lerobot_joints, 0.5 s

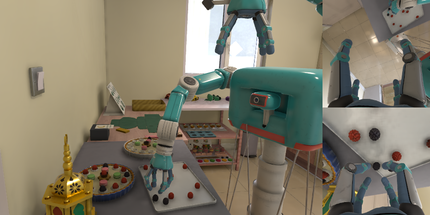R joints 88 13 -105 47 102 -51 -33, 601 -41 812, 23 9 -97, 9 99 11, 39, tips 0 -26 123, 26 0 123, 0 26 123, -26 0 123. L joints 124 43 -87 44 -63 115 -59, 523 220 1296, 0 0 -100, 0 -100 0, 126, tips 0 73 123, 73 0 123, 0 -73 123, -73 0 123. Torso joints 445. Base. Camera 952 605 1272, -47 -85 -21, -88 48 2
{"right_j1.pos": 87.7, "right_j2.pos": 13.1, "right_j3.pos": -105.4, "right_j4.pos": 47.3, "right_j5.pos": 101.9, "right_j6.pos": -50.7, "right_j7.pos": -32.9, "right_grip.pos": 31, "right_thumb_x.pos": 0.0, "right_thumb_y.pos": -26.0, "right_thumb_z.pos": 122.9, "right_index_x.pos": 26.4, "right_index_y.pos": 0.0, "right_index_z.pos": 122.8, "right_middle_x.pos": 0.0, "right_middle_y.pos": 26.3, "right_middle_z.pos": 123.1, "right_ring_x.pos": -26.1, "right_ring_y.pos": 0.0, "right_ring_z.pos": 122.9, "left_j1.pos": 124.0, "left_j2.pos": 43.0, "left_j3.pos": -87.2, "left_j4.pos": 44.3, "left_j5.pos": -62.8, "left_j6.pos": 114.9, "left_j7.pos": -59.0, "left_grip.pos": 100, "left_thumb_x.pos": 0.0, "left_thumb_y.pos": 72.7, "left_thumb_z.pos": 123.1, "left_index_x.pos": 72.8, "left_index_y.pos": 0.0, "left_index_z.pos": 123.1, "left_middle_x.pos": 0.0, "left_middle_y.pos": -72.8, "left_middle_z.pos": 123.1, "left_ring_x.pos": -72.8, "left_ring_y.pos": 0.0, "left_ring_z.pos": 123.1, "t1.pos": 445.2, "forward.pos": 0.0, "left.pos": 0.0, "turn_left.pos": 0.0}

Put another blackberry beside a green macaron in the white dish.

{"right_j1.pos": 85.5, "right_j2.pos": 10.7, "right_j3.pos": -104.8, "right_j4.pos": 42.3, "right_j5.pos": 101.8, "right_j6.pos": -50.5, "right_j7.pos": -35.5, "right_grip.pos": 25, "right_thumb_x.pos": 0.0, "right_thumb_y.pos": -22.0, "right_thumb_z.pos": 122.9, "right_index_x.pos": 22.4, "right_index_y.pos": 0.0, "right_index_z.pos": 122.9, "right_middle_x.pos": 0.0, "right_middle_y.pos": 21.8, "right_middle_z.pos": 123.1, "right_ring_x.pos": -22.1, "right_ring_y.pos": 0.0, "right_ring_z.pos": 122.9, "left_j1.pos": 124.0, "left_j2.pos": 43.0, "left_j3.pos": -87.2, "left_j4.pos": 44.2, "left_j5.pos": -62.8, "left_j6.pos": 114.9, "left_j7.pos": -59.1, "left_grip.pos": 100, "left_thumb_x.pos": 0.0, "left_thumb_y.pos": 72.7, "left_thumb_z.pos": 123.1, "left_index_x.pos": 72.8, "left_index_y.pos": 0.0, "left_index_z.pos": 123.1, "left_middle_x.pos": 0.0, "left_middle_y.pos": -72.8, "left_middle_z.pos": 123.1, "left_ring_x.pos": -72.8, "left_ring_y.pos": 0.0, "left_ring_z.pos": 123.1, "t1.pos": 445.2, "forward.pos": 0.0, "left.pos": 0.0, "turn_left.pos": 0.0}
